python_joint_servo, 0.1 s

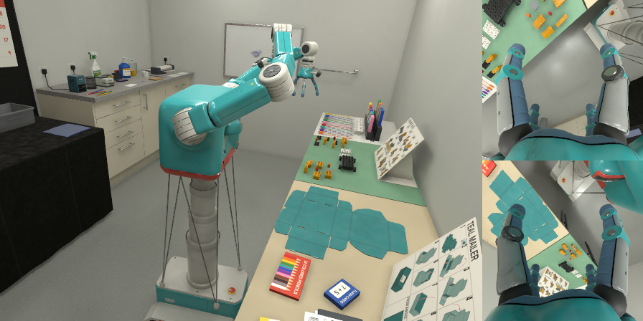R joints 120 19 -47 81 117 -115 11, 288 41 1268, 0 0 -100, 0 100 0, 126, tips 0 -73 123, 72 0 123, 0 72 123, -72 0 123. L joints 93 91 -60 95 -69 114 -59, 398 439 1197, 0 0 -100, 0 -100 0, 126, tips 0 73 123, 73 0 123, 0 -73 123, -73 0 123. Torso joints 446. Base. Camera 393 -1188 1511, -17 90 -41, 98 21 5
right.servo_j([2.089, 0.334, -0.827, 1.420, 2.036, -2.013, 0.188])
right.gripper.move(0.126)
right.move_thumb(0.000, -0.073, 0.123)
right.move_index(0.072, 0.000, 0.123)
right.move_middle(0.000, 0.072, 0.123)
right.move_ring(-0.072, 0.000, 0.123)
left.servo_j([1.629, 1.585, -1.056, 1.653, -1.204, 1.984, -1.036])
left.gripper.move(0.126)
left.move_thumb(0.000, 0.073, 0.123)
left.move_index(0.073, 0.000, 0.123)
left.move_middle(0.000, -0.073, 0.123)
left.move_ring(-0.073, 0.000, 0.123)
torso.move(0.446)
base.move(0.000, 0.000, 0.000)

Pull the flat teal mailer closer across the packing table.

right.servo_j([2.088, 0.334, -0.828, 1.418, 2.035, -2.014, 0.185])
left.servo_j([1.629, 1.584, -1.056, 1.651, -1.206, 1.984, -1.036])
base.move(0.003, 0.003, -0.064)
